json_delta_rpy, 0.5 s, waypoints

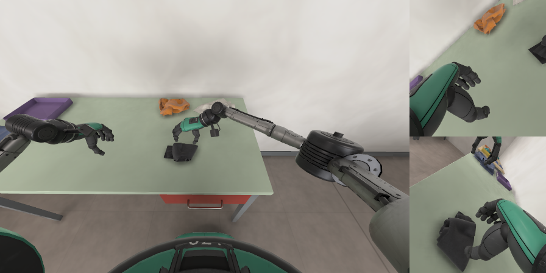R 507 87 904, 0 25 -97, 3 97 25, 67, tips 15 6 124, 21 88 125, 4 88 126, -13 88 121, -27 86 110. L 428 385 968, -1 0 -100, -100 0 1, 52, tips 15 -13 124, 21 -80 125, 4 -81 125, -13 -81 121, -28 -83 110. Base. Head 0 46. Camera 100 0 1389, 66 0 -75, 0 -100 0

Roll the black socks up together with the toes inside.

{"right": {"position": {"x": 2.0, "y": -6.3, "z": 0.6}, "rotation": {"roll": 0.3, "pitch": -0.1, "yaw": -0.4}, "thumb": {"thumb_x": 0.4, "thumb_y": -0.1, "thumb_z": -0.1}, "index": {"index_x": -0.2, "index_y": -0.1, "index_z": -0.1}, "middle": {"middle_x": 0.0, "middle_y": 0.2, "middle_z": 0.0}, "little": {"little_x": -0.6, "little_y": 3.7, "little_z": -1.3}}, "left": {"position": {"x": 0.0, "y": 0.2, "z": -0.1}, "thumb": {"thumb_x": 0.0, "thumb_y": 0.6, "thumb_z": 0.1}, "index": {"index_x": 0.0, "index_y": -0.4, "index_z": -0.3}, "middle": {"middle_x": 0.0, "middle_y": -0.1, "middle_z": 0.0}, "ring": {"ring_x": -0.6, "ring_y": 0.0, "ring_z": 0.1}, "little": {"little_x": 0.1, "little_y": 0.0, "little_z": 0.0}}, "base": {"forward": 0.2, "left": -0.2, "turn_left": 0.0}, "head": {"pan": 0.1, "tilt": 0.0}}
